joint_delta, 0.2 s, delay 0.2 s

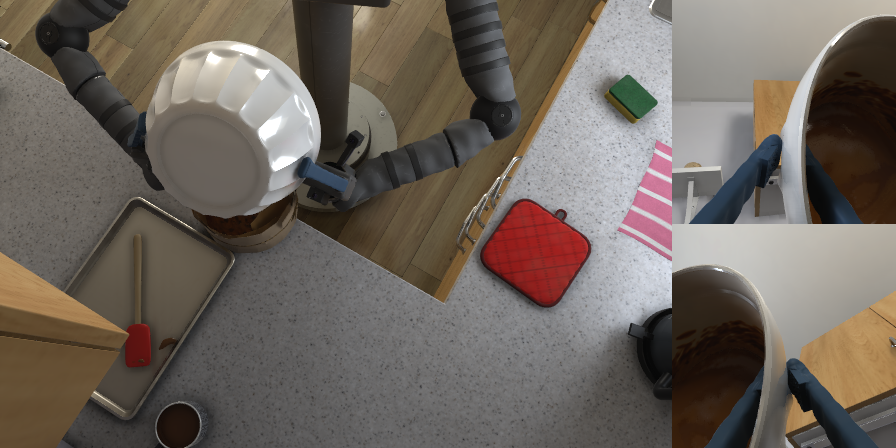R joints 59 49 -83 98 -80 -115 -10, 505 -226 1236, 4 18 98, 4 -98 18, 5. L joints 63 28 -87 92 -83 -94 -18, 552 26 1234, 20 -28 94, -36 -91 -20, 6. Camera 883 115 2120, -26 -2 -97, -10 100 0

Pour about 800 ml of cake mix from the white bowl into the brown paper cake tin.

R510498502494488499508495 L505497502505497502508494
